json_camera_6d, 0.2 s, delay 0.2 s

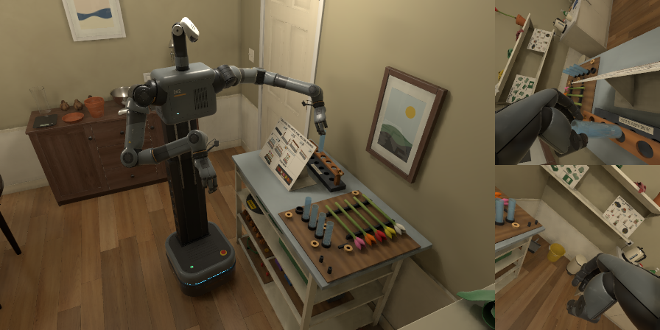R -163 97 1444, -1 82 57, 41 53 -75, 25, tips 17 26 123, 25 67 125, 6 68 125, -13 40 67. L 432 -197 1889, 40 78 47, 23 -59 78, 24, tips 17 -28 123, 25 -67 124, 6 -69 125, -14 -43 57. Base. Camera 1186, 0 -83 -56
{"right": {"position": [-0.163, 0.097, 1.444], "rotation": [0.912, -0.223, 0.343, 0.409, 0.526, -0.745], "gripper": 0.025, "thumb": [0.017, 0.026, 0.123], "index": [0.025, 0.067, 0.125], "middle": [0.006, 0.068, 0.125], "ring": [-0.013, 0.040, 0.067]}, "left": {"position": [0.432, -0.197, 1.889], "rotation": [-0.888, 0.204, 0.411, 0.226, -0.586, 0.778], "gripper": 0.024, "thumb": [0.017, -0.028, 0.123], "index": [0.025, -0.067, 0.124], "middle": [0.006, -0.069, 0.125], "ring": [-0.014, -0.043, 0.057]}, "base": [0.000, 0.000, 0.000]}

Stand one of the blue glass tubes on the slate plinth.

{"right": {"position": [-0.164, 0.097, 1.444], "rotation": [0.912, -0.223, 0.343, 0.409, 0.525, -0.746], "gripper": 0.025, "thumb": [0.017, 0.026, 0.123], "index": [0.025, 0.067, 0.125], "middle": [0.006, 0.068, 0.125], "ring": [-0.013, 0.040, 0.066]}, "left": {"position": [0.420, -0.246, 1.970], "rotation": [-0.890, 0.236, 0.390, 0.205, -0.556, 0.805], "gripper": 0.009, "thumb": [0.018, -0.045, 0.118], "index": [0.024, -0.059, 0.122], "middle": [0.006, -0.058, 0.120], "ring": [-0.013, -0.042, 0.057]}, "base": [0.000, 0.000, 0.000]}
